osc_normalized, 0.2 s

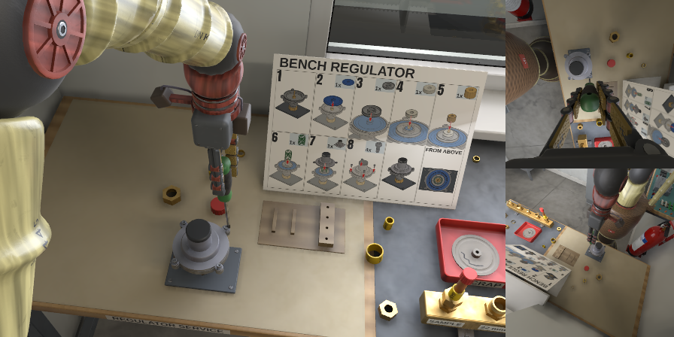R 479 -96 262, 1 0 -100, 99 -11 1, 30. Camera -37 -179 950, 61 4 -79, 7 -100 1

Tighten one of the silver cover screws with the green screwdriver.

[-0.003, -0.009, -0.001, -0.002, -0.002, 0.698, 0.68]
